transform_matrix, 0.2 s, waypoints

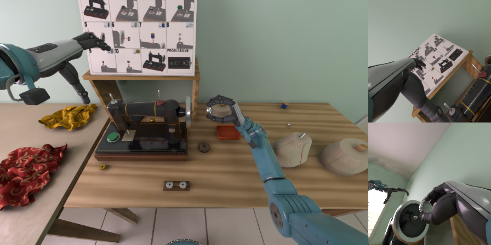R 560 -98 217, 0 100 0, 41 0 91, 30, tips 16 24 124, 24 69 125, 6 68 125. L 534 236 367, 56 -18 -81, -77 26 -58, 96, tips 15 32 111, 21 -124 111, 4 -125 112. Base. Head 0 46. Camera 184 0 539, 70 0 -72, 0 -100 0
right matrix: -0.913 0.408 0.004 0.560 0.003 -0.002 1.000 -0.098 0.408 0.913 0.001 0.217; gripper: 0.030; thumb: 0.016 0.024 0.124; index: 0.024 0.069 0.125; middle: 0.006 0.068 0.125
left matrix: -0.316 -0.769 0.555 0.534 -0.949 0.258 -0.181 0.236 -0.004 -0.584 -0.812 0.367; gripper: 0.096; thumb: 0.015 0.032 0.111; index: 0.021 -0.124 0.111; middle: 0.004 -0.125 0.112
base: 0.000 0.000 0.000
head: 0.001 0.799

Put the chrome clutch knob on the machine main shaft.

right matrix: -0.958 0.286 0.004 0.563 0.006 0.006 1.000 -0.090 0.285 0.958 -0.008 0.210; gripper: 0.015; thumb: 0.017 0.040 0.120; index: 0.022 0.060 0.123; middle: 0.006 0.060 0.123
left matrix: -0.316 -0.769 0.555 0.534 -0.949 0.258 -0.182 0.236 -0.003 -0.584 -0.812 0.367; index: 0.022 -0.125 0.110
